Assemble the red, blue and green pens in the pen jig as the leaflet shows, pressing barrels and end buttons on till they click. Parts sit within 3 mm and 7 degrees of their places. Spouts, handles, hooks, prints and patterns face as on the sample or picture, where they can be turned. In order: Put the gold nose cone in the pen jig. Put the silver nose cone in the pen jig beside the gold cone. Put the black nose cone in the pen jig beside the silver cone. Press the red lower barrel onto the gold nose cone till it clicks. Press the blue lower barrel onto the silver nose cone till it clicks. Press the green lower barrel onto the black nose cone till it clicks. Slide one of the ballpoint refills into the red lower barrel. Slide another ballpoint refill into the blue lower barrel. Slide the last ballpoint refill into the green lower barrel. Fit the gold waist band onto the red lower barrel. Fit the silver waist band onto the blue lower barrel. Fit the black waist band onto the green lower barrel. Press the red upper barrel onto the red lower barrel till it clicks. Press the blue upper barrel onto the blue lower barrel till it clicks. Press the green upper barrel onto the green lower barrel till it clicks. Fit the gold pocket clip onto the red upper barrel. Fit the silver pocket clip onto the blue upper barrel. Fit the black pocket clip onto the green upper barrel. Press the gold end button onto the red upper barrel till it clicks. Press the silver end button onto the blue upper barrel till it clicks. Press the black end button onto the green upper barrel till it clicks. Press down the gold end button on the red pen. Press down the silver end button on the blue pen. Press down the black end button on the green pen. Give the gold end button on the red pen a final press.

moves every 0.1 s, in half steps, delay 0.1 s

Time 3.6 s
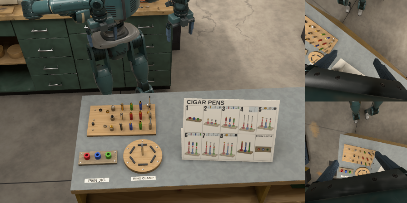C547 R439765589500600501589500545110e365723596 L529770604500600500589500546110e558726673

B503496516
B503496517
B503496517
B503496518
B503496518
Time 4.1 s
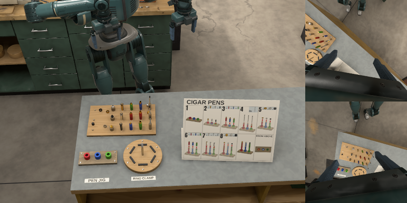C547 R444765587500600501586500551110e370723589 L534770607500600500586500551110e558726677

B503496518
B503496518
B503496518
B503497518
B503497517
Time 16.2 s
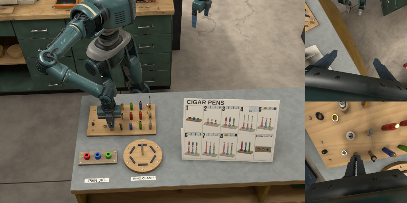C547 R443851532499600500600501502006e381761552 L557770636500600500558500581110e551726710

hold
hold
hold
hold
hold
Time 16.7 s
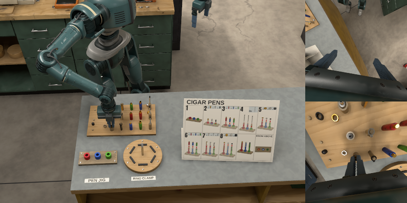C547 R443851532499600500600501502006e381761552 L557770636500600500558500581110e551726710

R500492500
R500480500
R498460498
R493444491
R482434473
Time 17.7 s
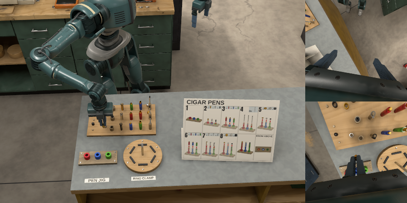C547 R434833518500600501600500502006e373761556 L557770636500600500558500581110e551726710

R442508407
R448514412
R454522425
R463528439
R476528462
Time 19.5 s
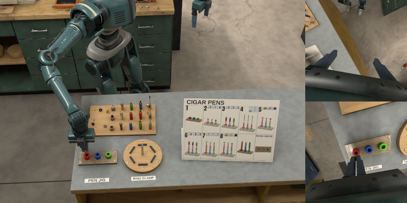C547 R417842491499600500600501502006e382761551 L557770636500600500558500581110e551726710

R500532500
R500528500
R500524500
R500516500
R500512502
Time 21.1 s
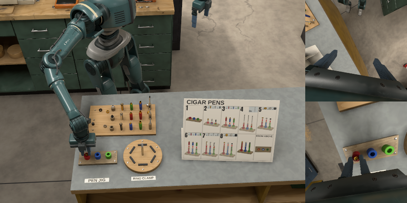C547 R417850491499600500600501502020e385762550 L557770636500600500558500581110e551726710

R511460532
R520462560
R527470582
R531480594
R534490601
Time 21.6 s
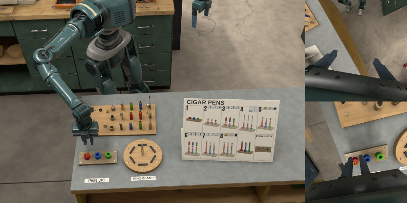C547 R421841502499600500600501502020e375761555 L557770636500600500558500581110e551726710

R536496603
R536498603
R536498603e484506513
R536498603e490506511
R536498603e495504505
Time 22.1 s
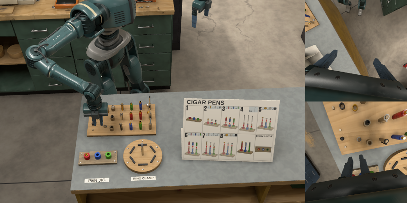C547 R430839529499600499600501502020e367761560 L557770636500600500558500581110e551726710

R536500603e507500497
R536504603e514500490
R534510599
R529518584
R521524566
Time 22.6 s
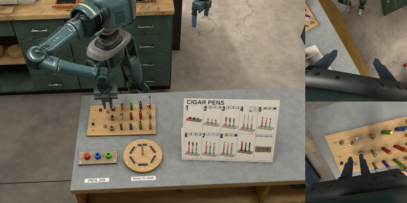C547 R439840555499600499600501502020e369762558 L557770636500600500558500581110e551726710

R515526543
R508524524
R503516507
R500508502
hold
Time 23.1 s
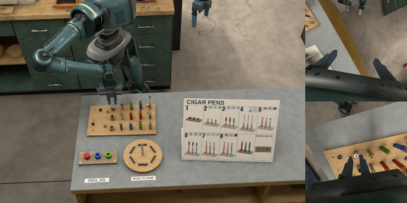C547 R443845565499600500600501502020e375762554 L557770636500600500558500581110e551726710

hold
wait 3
R500506498
R500514498
R500520498
R498522500
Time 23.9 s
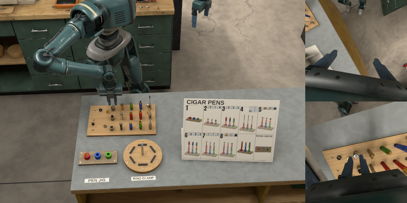C547 R443847565499600500600501502020e376762554 L557770636500600500558500581110e551726710

R500516500
R500510498
hold
hold
hold
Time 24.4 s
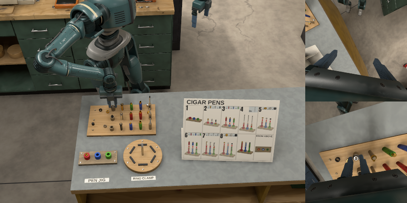C547 R443851565499600500600501502020e378762553 L557770636500600500558500581110e551726710

R500500502500502500480
hold
R500500500
hold
hold
hold
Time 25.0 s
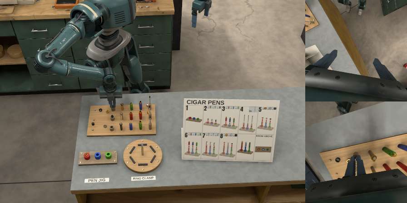C547 R443851565499600500600501501006e378762553 L557770636500600500558500581110e551726710

hold
hold
R500492500
R500480500
R499458496
R498440488
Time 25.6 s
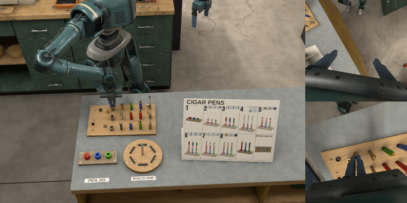C547 R443849565499600500600501501006e377762554 L557770636500600500558500581110e551726710

R494430464
R490434440
R486452415
R482472400
R479490393
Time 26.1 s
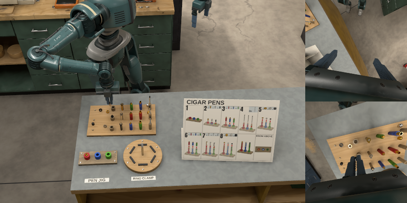C547 R441834556499600500600501501006e369761559 L557770636500600500558500581110e551726710

R479498391
R480502389
R482502390
R482502390
R481502392
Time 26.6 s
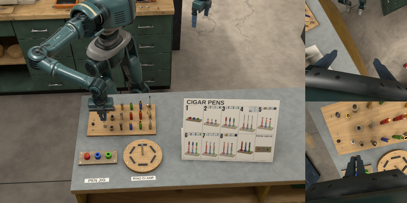C547 R435832525499600501600501501006e371761557 L557770636500600500558500581110e551726710

R479508391
R481512393e551490472 Le500500498
R485520408
R488524423
R489530454
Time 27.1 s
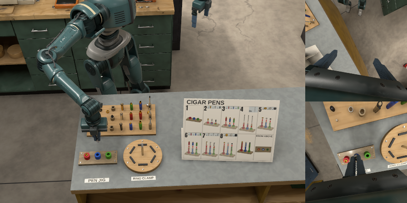C547 R431835498500600501600500501006e383759551 L557770636500600500558500581110e551726710

R494526475
R497518491
R500510498
hold
hold
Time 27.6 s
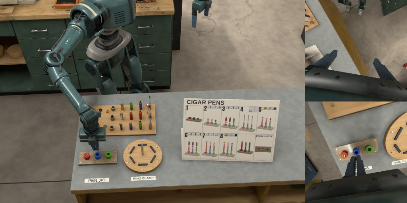C547 R429841491499600500600501501006e389760548 L557770636500600500558500581110e551726710

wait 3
R500508500
R500516500
R502526500
R502528498
R500526500
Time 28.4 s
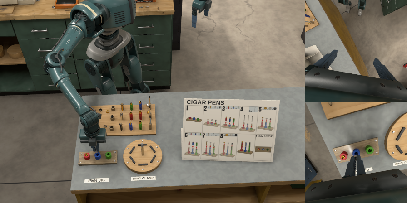C547 R429844491499600500600501501006e390761548 L557770636500600500558500581110e551726710

R500522500
R500518500
R500516500
R500512500
R500508500
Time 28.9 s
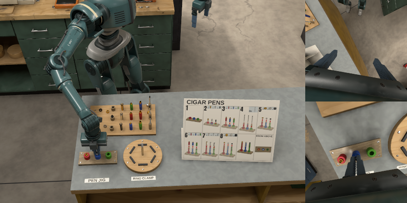C547 R429849491499600500600501501006e392763547 L557770636500600500558500581110e551726710

hold
hold
hold
R500500500500500500514
hold
hold
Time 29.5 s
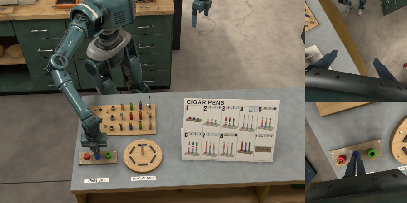C547 R429850491499600500600501501008e393763547 L557770636500600500558500581110e551726710

hold
R500496500
R500488500
R502474511
R506460525
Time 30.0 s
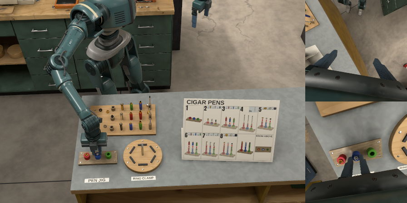C547 R429850491499600500600501501020e392763547 L557770636500600500558500581110e551726710

R512456551
R518464578
R520476597
R523486605
R525494607
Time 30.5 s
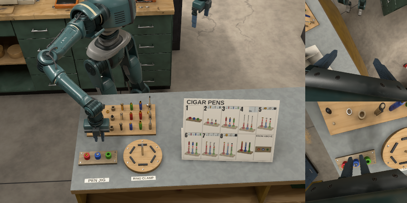C547 R433840506499600500600501501020e380760552 L557770636500600500558500581110e551726710

R526496610
R524500609
R524504609
R522512599
R520520584
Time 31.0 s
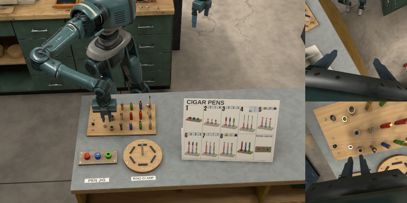C547 R439839532499600499600501501020e373761556 L557770636500600500558500581110e551726710

R514526561
R508526536
R503522517
R501512506
R502506502
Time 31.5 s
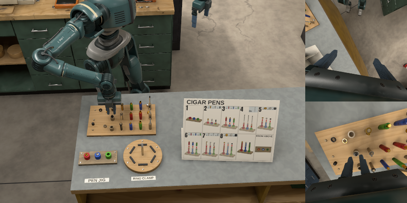C547 R443845548499600500600501501020e375762555 L557770636500600500558500581110e551726710

hold
hold
hold
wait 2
R498506498
R498514498
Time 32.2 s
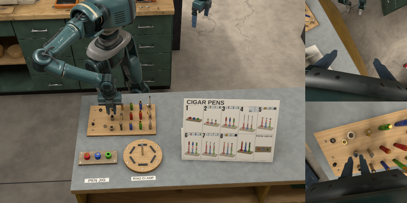C547 R443846548499600500600501501020e375762555 L557770636500600500558500581110e551726710

R500520500
R500522500
R500518500
R500510500
R500504500
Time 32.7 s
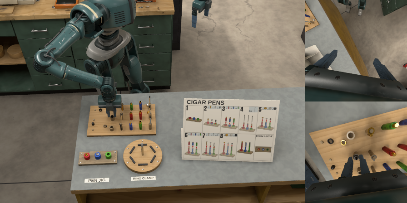C547 R443850548499600500600501501020e377762554 L557770636500600500558500581110e551726710

hold
R500500500
R500500500500500500480
hold
hold
hold
